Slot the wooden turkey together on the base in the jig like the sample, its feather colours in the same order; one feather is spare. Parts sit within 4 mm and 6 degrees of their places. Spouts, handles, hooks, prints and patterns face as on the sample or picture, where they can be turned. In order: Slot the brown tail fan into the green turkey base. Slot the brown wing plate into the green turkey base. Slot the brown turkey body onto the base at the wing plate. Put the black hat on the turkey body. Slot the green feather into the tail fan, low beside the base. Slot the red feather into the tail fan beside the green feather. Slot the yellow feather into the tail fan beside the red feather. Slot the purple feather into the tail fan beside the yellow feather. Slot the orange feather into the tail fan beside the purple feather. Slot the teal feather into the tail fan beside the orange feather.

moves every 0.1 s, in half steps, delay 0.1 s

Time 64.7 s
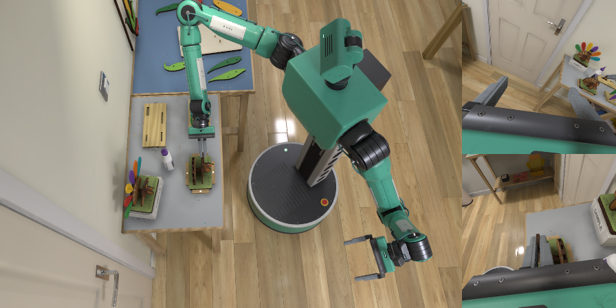C567 R476882407504556418400500495005e465787518 L605831292412546487476480595110e672883346

R510526497e494532499
R502514500e498524500
Re500512500
R502498502
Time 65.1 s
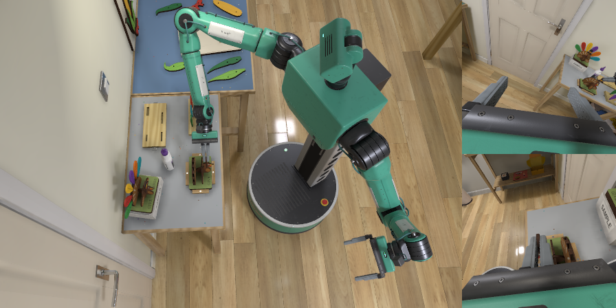C567 R478887406504556417400500496005e464792518 L605831292412546487476480595110e672883346

hold
hold
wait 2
R502500504
hold
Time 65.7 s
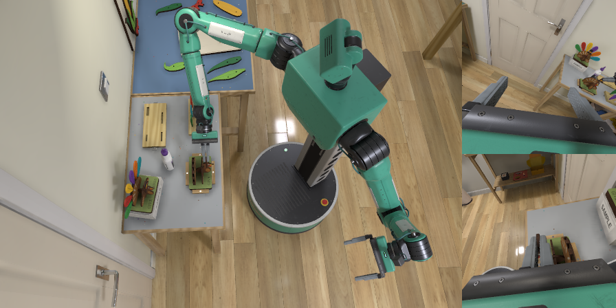C567 R478887406504556418400500496005e464792518 L605831292412546487476480595110e672883346

hold
R500498502
R500500502
R500506502500502502500e497502494
R502508504e497504494
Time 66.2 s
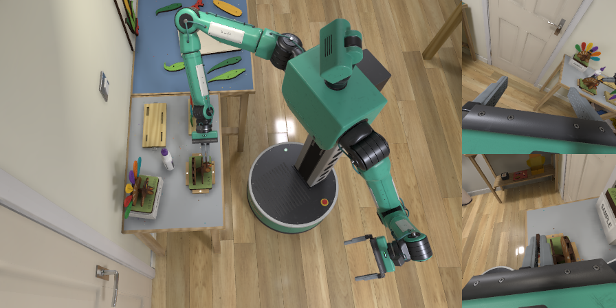C567 R478887406504556418400500496005e464792518 L605831292412546487476480595110e672883346

R502508502500500502500e498510502
R500510502e500520504
R502512502e500522504
R502512502e500520502
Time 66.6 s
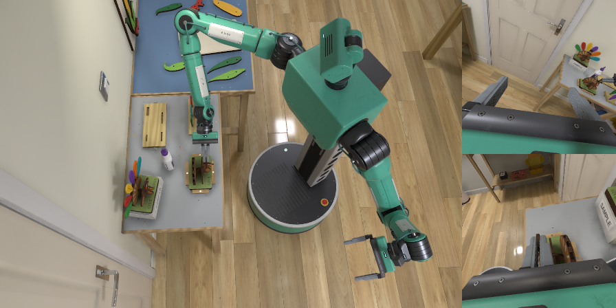C567 R478889406502556417400499496005e464795519 L605831292412546487476480595110e672883346

R502512502502500500500e500518500
R502514502
R500514502
R500514500502500500500
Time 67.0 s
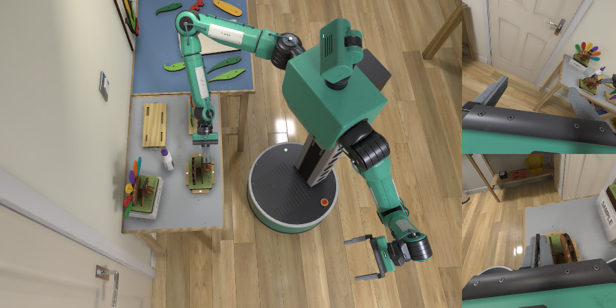C567 R478891406502557418400498496005e464798519 L605831292412546487476480595110e672883346

R500514500
R500520500
R498524500504500498500
R498526502
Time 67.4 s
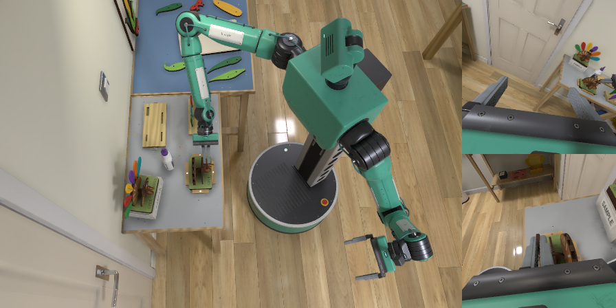C567 R478892405502556417400498496005e464799519 L605831292412546487476480595110e672883346

hold
hold
R500510502
R500498502504500500511
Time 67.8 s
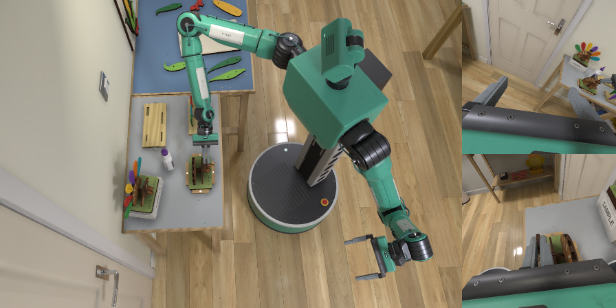C567 R478892405502556417400498496005e465801520 L605831292412546487476480595110e672883346

R502496500502500500500
hold
hold
R503494506
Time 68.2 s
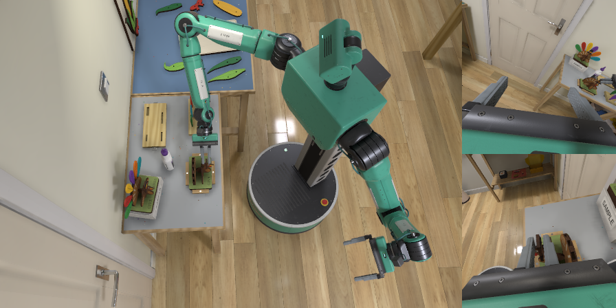C567 R478892405503557418400499496016e464798519 L604831292412546487476480595110e672883346

R500486520
R500476538
R498466559494500499500
R497460569490500499509
